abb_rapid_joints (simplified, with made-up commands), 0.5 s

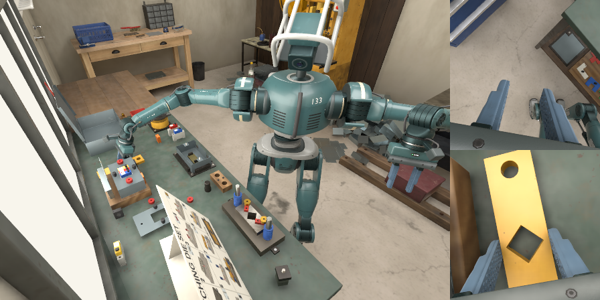R joints 111 116 -120 70 -95 53 -2, 199 -788 18, 30 -28 -91, -67 -74 0, 56. L joints 98 76 -73 127 -85 95 41, 387 295 250, 30 -5 -95, -19 -98 -1, 38. Torso joints 405. Base. Camera 982 -98 788, -77 -17 -61, -19 98 -3
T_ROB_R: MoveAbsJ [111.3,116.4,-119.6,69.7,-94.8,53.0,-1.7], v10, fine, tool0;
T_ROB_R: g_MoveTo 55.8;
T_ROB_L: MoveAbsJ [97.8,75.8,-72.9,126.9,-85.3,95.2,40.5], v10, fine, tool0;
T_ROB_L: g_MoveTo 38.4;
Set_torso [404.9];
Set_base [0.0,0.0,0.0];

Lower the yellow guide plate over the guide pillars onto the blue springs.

T_ROB_R: MoveAbsJ [106.9,117.8,-108.3,73.9,-96.8,60.5,0.0], v100, fine, tool0;
T_ROB_R: g_MoveTo 45.8;
T_ROB_L: MoveAbsJ [97.7,76.1,-72.9,127.0,-85.3,95.0,40.3], v10, fine, tool0;
